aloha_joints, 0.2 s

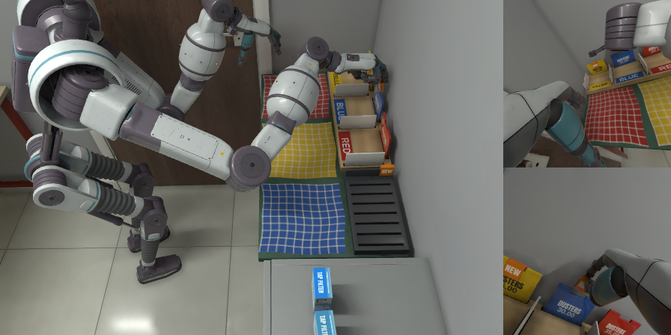R joints 82 37 -51 92 1 -79 70, 947 -302 153, 41 -22 -89, 76 -46 46, 0, tips 28 74 141, 32 99 157, 7 50 80. L joints 55 -23 -16 122 -28 -115 1, 654 -28 202, 0 0 -100, -100 0 0, 119, tips 21 14 152, 30 -130 154, 6 -130 154. Torso joints 423. Base. Camera 192 -1179 1125, 20 59 -78, 91 -41 -8
[0.965, -0.404, -0.280, 2.123, -0.482, -2.007, 0.012, 1.00, 0.021, 0.014, 0.152, 0.030, -0.130, 0.154, 0.006, -0.130, 0.154, 1.429, 0.647, -0.882, 1.598, 0.019, -1.381, 1.218, 0.00, 0.028, 0.074, 0.141, 0.032, 0.099, 0.157, 0.007, 0.050, 0.080, 0.423, 0.000, 0.000, 0.000]

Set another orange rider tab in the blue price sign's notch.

[0.965, -0.404, -0.280, 2.123, -0.482, -2.007, 0.012, 1.00, 0.021, 0.014, 0.152, 0.030, -0.130, 0.154, 0.006, -0.130, 0.154, 1.428, 0.646, -0.882, 1.598, 0.017, -1.380, 1.219, 0.00, 0.028, 0.077, 0.139, 0.032, 0.095, 0.156, 0.008, 0.050, 0.081, 0.423, 0.000, 0.000, 0.000]
